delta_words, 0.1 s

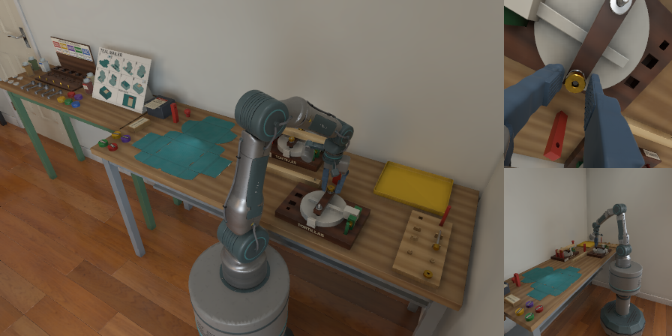R 258 882 994, -4 100 2, -94 -5 33, 33. Base. Camera 987, -1 62 78, 100 2 0

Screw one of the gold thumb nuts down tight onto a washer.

R left 1 up 1 near 8 ccw 29 B500500500
